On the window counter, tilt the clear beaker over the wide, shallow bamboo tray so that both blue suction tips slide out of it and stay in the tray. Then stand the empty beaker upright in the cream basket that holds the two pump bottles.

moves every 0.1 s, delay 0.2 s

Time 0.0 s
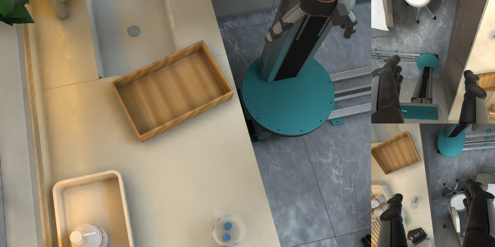C571 R561668356500600500598500521126t500425645i523574647m500574647r477574647e488623394 L629683317500600500402500479126t500576645i523426647m500426647r477426647e703635353

hold
R499501498500498501500t500505500i500495500m500495500r500495500
R499504496500496502500
R497509491500491504500i500496500m500496500r500496500
R495514486500485507500t500503500i500497500m500497500r500497500
R493518481500481509500t500503501
R492522477500477511500t500514504i500493502m500493502r500493502
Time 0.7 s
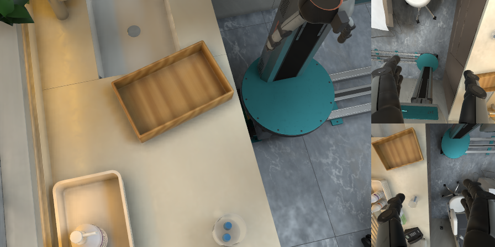C571 R559672352494600500594506535120t500430645i523568647m500568647r477568647e489622391 L629683317500600500402500479126t500576645i523426647m500426647r477426647e703635353

R492524476500475512500t500501500i500501500m500501500r500501500
R492524476499475512500t500509502i500496501m500496501r500496501
R491524476499475512500t500495498i500502499m500502499r500502499e509499479
R491524477499475512500t500503500i500498500m500498500r500498500e508501479
R491524477499474512500t500495498i500503499m500503499r500503499
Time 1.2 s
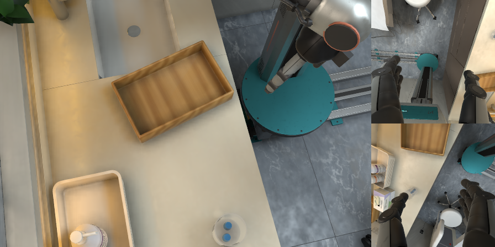C571 R554685338473596492565524572109t500437647i523564648m500564648r477564648e495619379 L629683317500600500402500479126t500576645i523426647m500426647r477426647e703635353

R491524477499474512500t500496498i500502499m500502499r500502499
R491523477499475512500
R491524477499475512500
R490524476499475512500
R490524476500475512500
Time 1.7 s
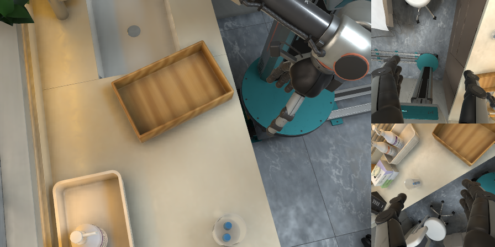C571 R548700324459587473511534593116t500432645i523566647m500566647r477566647e499620370 L629683317500600500402500479126t500576645i523426647m500426647r477426647e703635353

R490524477500474512500
R490524477499474512500
R490524477499475511500
R490524477499475511500
R490524477499474512500
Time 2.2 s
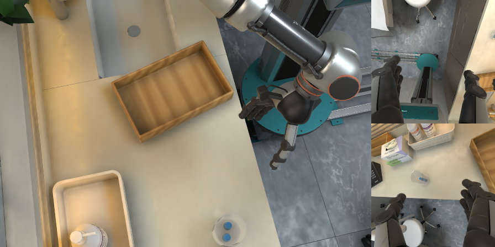C571 R542712311457578455464531588116t500432645i523566647m500566647r477566647e501624363 L629683317500600500402500479126t500576645i523426647m500426647r477426647e703635353

R489524477499474512500
R489524477500474512500
R489525478500475512500
R489524478499475511500
R490523478499476511500
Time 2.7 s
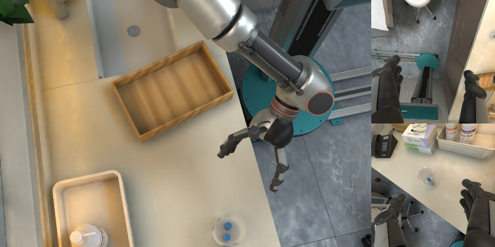C571 R536727297468569434418515555116t500432645i523566647m500566647r477566647e498630359 L629683317500600500402500479126t500576645i523426647m500426647r477426647e703635353

R491520480500479510500
R492516484500482508500
R494511489499487505500
R497507493499492503500
R498504496500496502500
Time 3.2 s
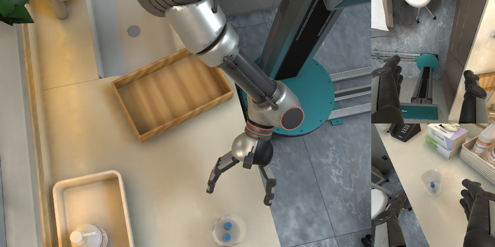C571 R532735288481565426403501526116t500432645i523566647m500566647r477566647e495635358 L629683317500600500402500479126t500576645i523426647m500426647r477426647e703635353

hold
hold
hold
R500501500t500501500
R499505496t500507500i500495500m500495500r500495500
R498511492t500506500
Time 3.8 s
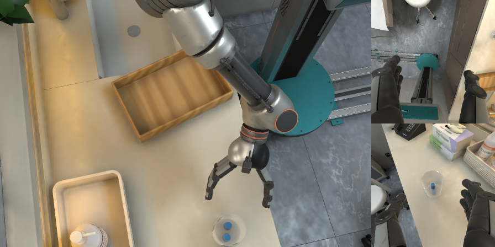C571 R532736287483564425403500522116t500432645i523566647m500566647r477566647e495635358 L629683317500600500402500479126t500576645i523426647m500426647r477426647e703635353

R497521485t500504500i500495500m500495500r500495500e502515485
R495529479500499499500i500495500m500495500r500495500e503521481
R494529477t500501500i500495500m500495500r500495500e504522481
R495525478t500502500i500495500m500495500r500495500
R496520480t500503500i500495500m500495500r500495500
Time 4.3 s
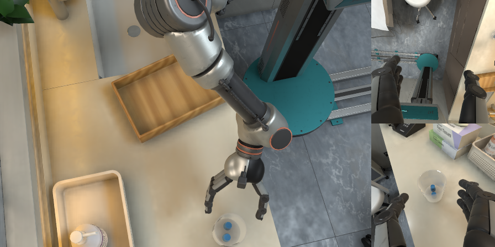C571 R530749276484565425402500522101t500438645i523557647m500557647r477557647e496644349 L629683317500600500402500479126t500576645i523426647m500426647r477426647e703635353

R497515484t500504500i500495500m500495500r500495500
R498509489t500504500i500495500m500495500r500495500
R498505494t500504500i500495500m500495500r500495500
R499502497t500504500i500495500m500495500r500495500
Rt500504500i500495500m500495500r500495500
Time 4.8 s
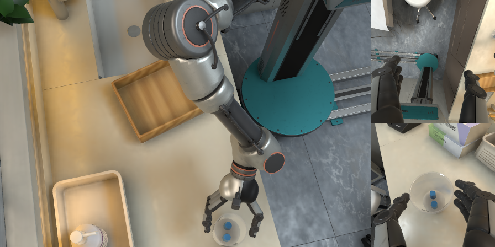C571 R528756270484564425402501522089t500443645i523550647m500550647r477550647e499650344 L629683317500600500402500479126t500576645i523426647m500426647r477426647e703635353

Rt500505500i500495500m500495500r500495500
Rt500505500i500495500m500495500r500495500
Rt500505500i500495500m500495500r500495500
Rt500505500i500495500m500495500r500495500
Rt500505500i500495500m500495500r500495500
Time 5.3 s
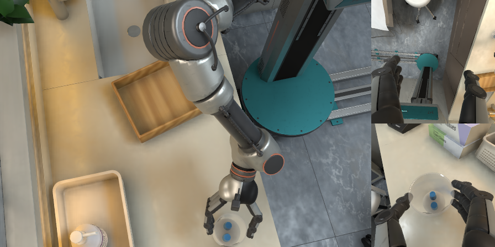C571 R528756270484564425402501522077t500449645i523544647m500544647r477544647e499650344 L629683317500600500402500479126t500576645i523426647m500426647r477426647e703635353

Rt500505500i500495500m500495500r500495500
Rt500500499i500495500m500501500r500495500
Rt500502500i500499500m500499500r500499500
Rt500508500i500498500m500497500r500498500
Rt500516499i500495499m500493499r500495499
Rt500519499i500492499m500491499r500493499
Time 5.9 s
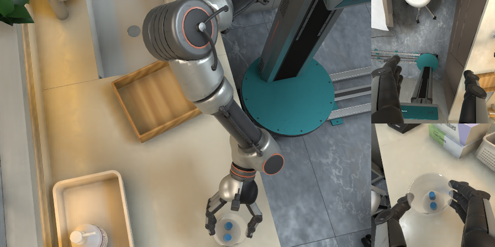C571 R528756270484564425402501522070t500453645i523540647m500541647r477539647e499650344 L629683317500600500402500479126t500576645i523426647m500426647r477426647e703635353

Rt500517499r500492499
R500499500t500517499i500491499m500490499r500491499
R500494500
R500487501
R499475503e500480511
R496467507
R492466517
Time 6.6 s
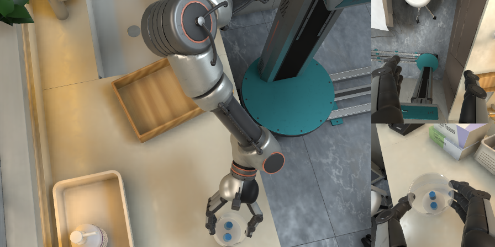C571 R528750270484564425402501522070t500453645i523540646m500541647r477538646e498645347 L629683317500600500402500479126t500576645i523426647m500426647r477426647e703635353

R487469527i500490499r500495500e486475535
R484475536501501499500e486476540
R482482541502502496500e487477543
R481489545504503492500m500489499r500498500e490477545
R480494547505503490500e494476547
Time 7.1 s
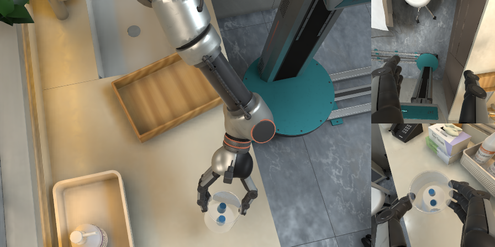C571 R521735286485566426403503522070t500453645i523540646m500541647r477534646e491632367 L629683317500600500402500479126t500576645i523426647m500426647r477426647e703635353

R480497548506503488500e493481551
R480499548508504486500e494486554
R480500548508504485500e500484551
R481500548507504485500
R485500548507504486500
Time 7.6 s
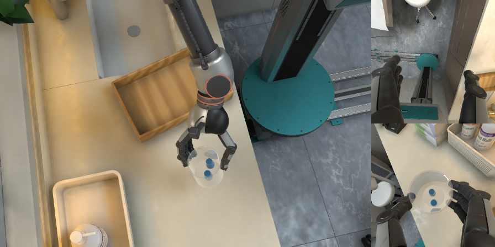C571 R510733315500576435408526531070t500453645i523540646m500541647r477535646e488623395 L629683317500600500402500479126t500576645i523426647m500426647r477426647e703635353

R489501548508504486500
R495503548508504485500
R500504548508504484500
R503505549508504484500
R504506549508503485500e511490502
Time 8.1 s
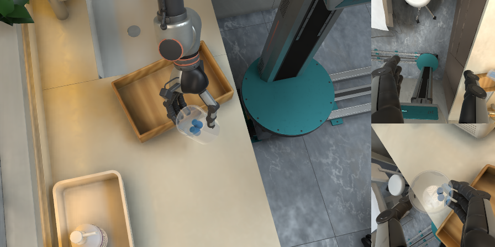C571 R507735342518581445422546542070t500453645i523540646m500541647r477535646e497611407 L629683317500600500402500479126t500576645i523426647m500426647r477426647e703635353

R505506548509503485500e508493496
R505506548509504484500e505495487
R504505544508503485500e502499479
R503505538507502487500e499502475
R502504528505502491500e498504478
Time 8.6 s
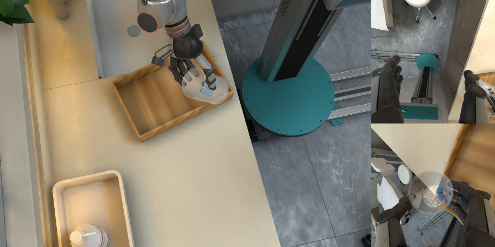C571 R510737365536581453438558553070t500453645i523540646m500541647r477535646e500608405 L629683317500600500402500479126t500576645i523426647m500426647r477426647e703635353

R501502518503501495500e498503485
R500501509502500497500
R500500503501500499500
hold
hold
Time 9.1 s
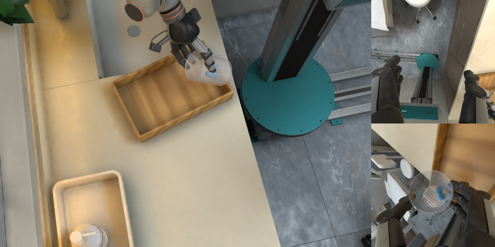C571 R511738374543579456445561557070t500453645i523540646m500541647r477535646e499610398 L629683317500600500402500479126t500576645i523426647m500426647r477426647e703635353

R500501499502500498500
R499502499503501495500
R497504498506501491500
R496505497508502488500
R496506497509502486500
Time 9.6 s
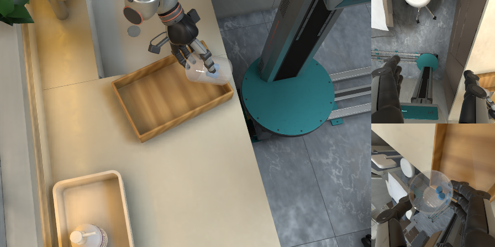C571 R511739374549578460451562561070t500453645i523540646m500541647r477535646e498612393 L629683317500600500402500479126t500576645i523426647m500426647r477426647e703635353

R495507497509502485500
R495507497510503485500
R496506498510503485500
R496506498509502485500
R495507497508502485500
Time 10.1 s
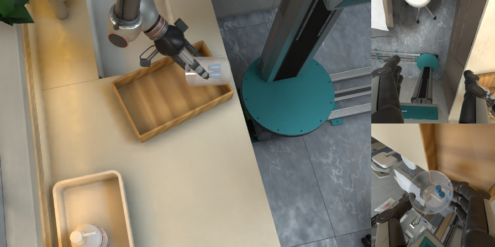C571 R509742373568567471472561574070t500453645i523540646m500541647r477535646e491623380 L629683317500600500402500479126t500576645i523426647m500426647r477426647e703635353

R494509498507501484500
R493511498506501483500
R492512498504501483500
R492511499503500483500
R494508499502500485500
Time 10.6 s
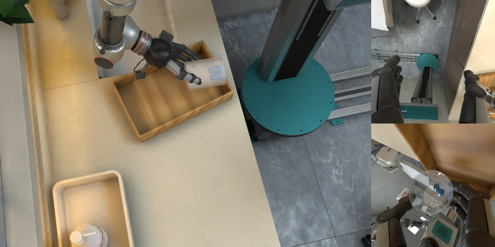C571 R506747371585546477492556582070t500453645i523540646m500541647r477535646e481641378 L629683317500600500402500479126t500576645i523426647m500426647r477426647e703635353

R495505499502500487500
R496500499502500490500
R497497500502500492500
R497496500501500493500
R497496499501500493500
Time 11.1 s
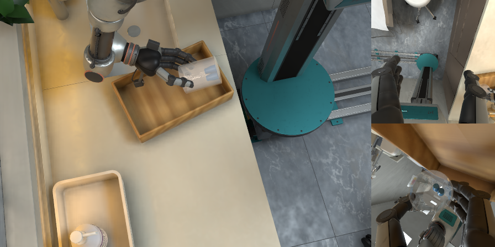C571 R503748371594527479504553585070t500453645i523540646m500541647r477535646e476654379 L629683317500600500402500479126t500576645i523426647m500426647r477426647e703635353

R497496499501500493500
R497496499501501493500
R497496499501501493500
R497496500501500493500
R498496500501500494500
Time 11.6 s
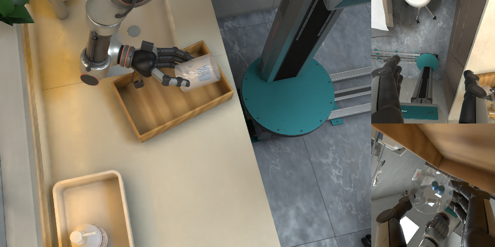C571 R501746371597513478512550586070t500453645i523540646m500541647r477535646e474659380 L629683317500600500402500479126t500576645i523426647m500426647r477426647e703635353

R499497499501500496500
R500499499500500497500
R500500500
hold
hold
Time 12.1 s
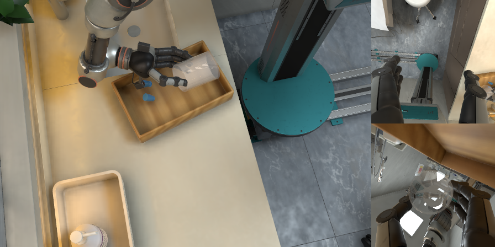C571 R500744370597508479515549586070t500453645i523540646m500541647r477535646e473662381 L629683317500600500402500479126t500576645i523426647m500426647r477426647e703635353

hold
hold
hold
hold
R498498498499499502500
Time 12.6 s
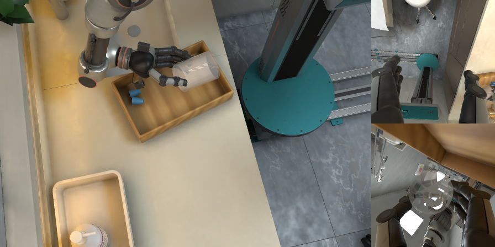C571 R500744371597508479515549586070t500453645i523540646m500541647r477535646e473662381 L629683317500600500402500479126t500576645i523426647m500426647r477426647e703635353

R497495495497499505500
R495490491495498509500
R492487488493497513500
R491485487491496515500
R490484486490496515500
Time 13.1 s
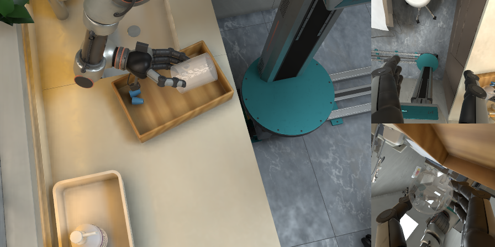C571 R497740366596522481503558582070t500453645i523540646m500541647r477535646e476653380 L629683317500600500402500479126t500576645i523426647m500426647r477426647e703635353

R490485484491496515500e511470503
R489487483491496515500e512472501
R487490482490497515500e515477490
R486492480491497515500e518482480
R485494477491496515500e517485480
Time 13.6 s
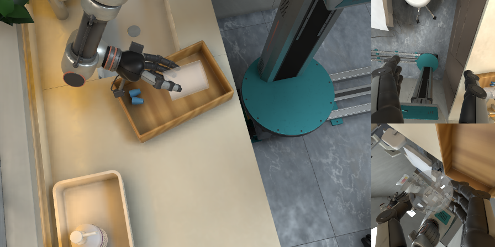C571 R491734358588543482481569570070t500453645i523540646m500541647r477535646e483638378 L629683317500600500402500479126t500576645i523426647m500426647r477426647e703635353

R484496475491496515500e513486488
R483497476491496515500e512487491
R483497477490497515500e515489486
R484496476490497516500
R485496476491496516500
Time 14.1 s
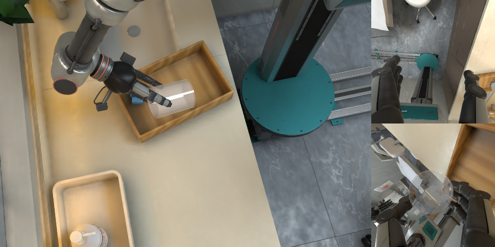C571 R482732345574564479455570555070t500453645i523540646m500541647r477535646e491631369 L629683317500600500402500479126t500576645i523426647m500426647r477426647e703635353

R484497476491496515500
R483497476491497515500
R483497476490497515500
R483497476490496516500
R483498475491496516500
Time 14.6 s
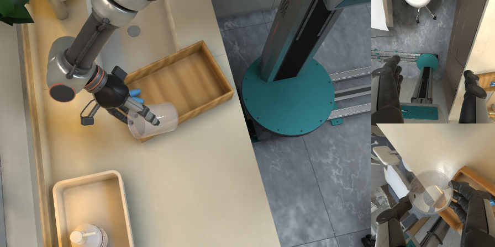C571 R473731331555578471432562539070t500453645i523540646m500541647r477535646e496625367 L629683317500600500402500479126t500576645i523426647m500426647r477426647e703635353

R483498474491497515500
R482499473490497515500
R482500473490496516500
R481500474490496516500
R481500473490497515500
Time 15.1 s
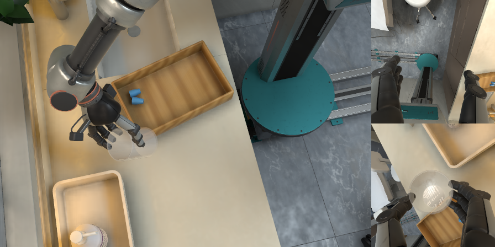C571 R462730316533585459413544523070t500453645i523540646m500541647r477535646e498623366 L629683317500600500402500479126t500576645i523426647m500426647r477426647e703635353

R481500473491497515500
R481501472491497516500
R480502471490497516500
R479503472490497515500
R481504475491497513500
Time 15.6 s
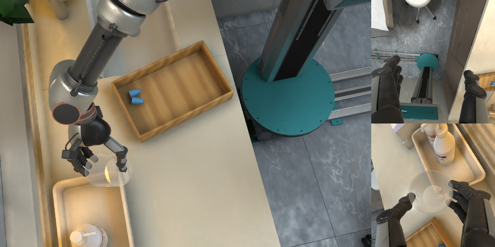C571 R451731300511583446403520511070t500453645i523540646m500541647r477535646e497626365 L629683317500600500402500479126t500576645i523426647m500426647r477426647e703635353

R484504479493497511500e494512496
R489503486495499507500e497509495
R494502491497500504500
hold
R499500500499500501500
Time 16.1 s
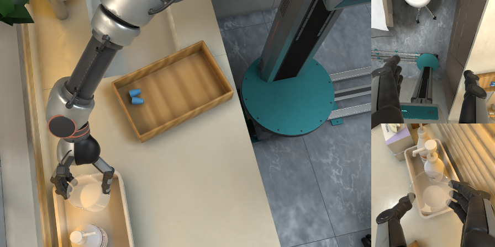C571 R443732290499578437400504505070t500453645i523540646m500541647r477535646e494631364 L629683317500600500402500479126t500576645i523426647m500426647r477426647e703635353

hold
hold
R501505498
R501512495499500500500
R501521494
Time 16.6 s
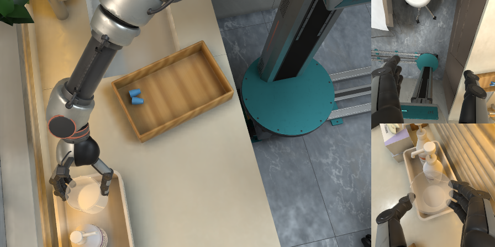C571 R443733290499577437400503505070t500453645i523540646m500541647r477535646e493632364 L629683317500600500402500479126t500576645i523426647m500426647r477426647e703635353

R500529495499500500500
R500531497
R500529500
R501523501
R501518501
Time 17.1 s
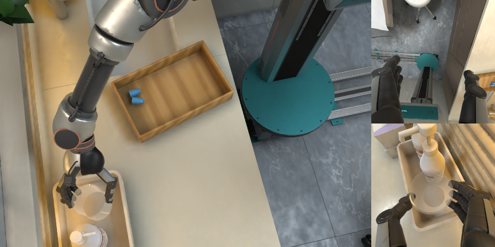C571 R443748287499576436400503505070t500453645i523540646m500541647r477535646e487643363 L629683317500600500402500479126t500576645i523426647m500426647r477426647e703635353

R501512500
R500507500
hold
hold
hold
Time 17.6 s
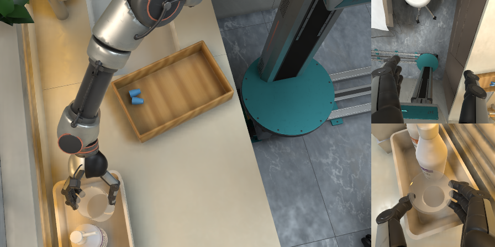C571 R443754287499576435400503505070t500453645i523540646m500541647r477535646e485647363 L629683317500600500402500479126t500576645i523426647m500426647r477426647e703635353

Rt500513499i500493499m500491499r500499499
Rt500504500i500497500m500497500r500499500
Rt500499500i500501500m500501500r500501500
Rt500499500i500501500m500501500r500501500
Rt500498500i500502500m500502500r500502500
Rt500498500i500502500m500502500r500503500
Rt500494500i500507500m500506500r500508500
Rt500492500i500510500m500508500r500515500
Rt500495500m500507500
Rt500499500
hold
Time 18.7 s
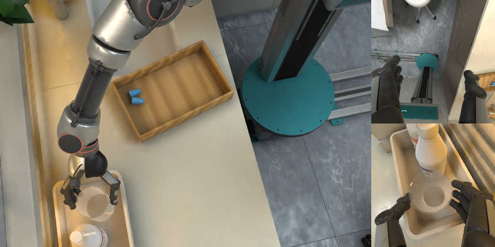C571 R443754288499576435400503505086t500445645i523549647m500549647r477546647e485647363 L629683317500600500402500479126t500576645i523426647m500426647r477426647e703635353

hold
Rt500501500
R500496502
R500491504
R501482506
R502474511
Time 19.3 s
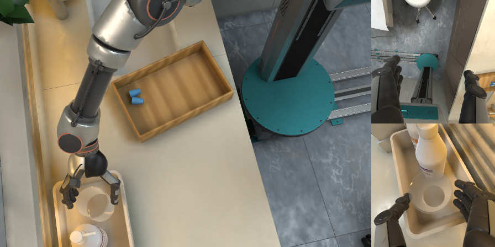C571 R443752288499576435400503505088t500446645i523552647m500552647r477551646e486646363 L629683317500600500402500479126t500576645i523426647m500426647r477426647e703635353

R506467518
R510463524
R515463529500499500500
R518464532e514461530
R518467531
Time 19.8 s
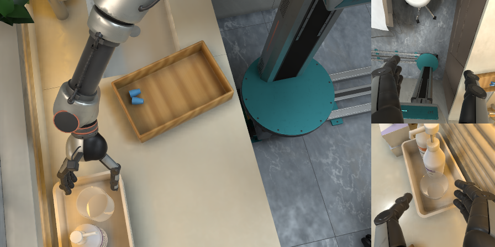C571 R446736297498576435400502505088t500446645i523552647m500552647r477551646e491628372 L629683317500600500402500479126t500576645i523426647m500426647r477426647e703635353

R517472528
R512480520
R507488511
R503495505
R501499501
